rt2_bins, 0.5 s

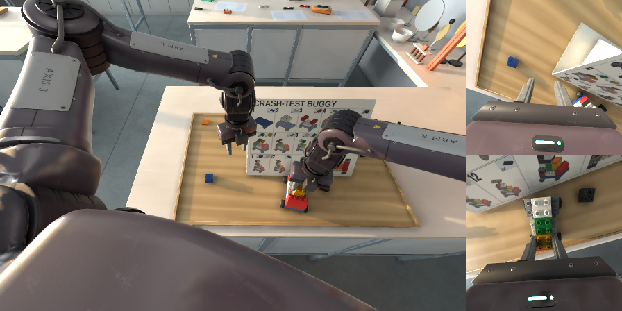R 447 -72 107, 1 0 -100, 17 -99 0, 31. L 469 171 167, 0 -1 -100, 70 -72 1, 42. Base. Head 24 56. Camera 119 30 684, 51 23 -83, 40 -92 0

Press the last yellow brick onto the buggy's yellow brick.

0 130 129 136 128 129 128 158 128 128 128 128 128 128 159 128 128 128 128 128
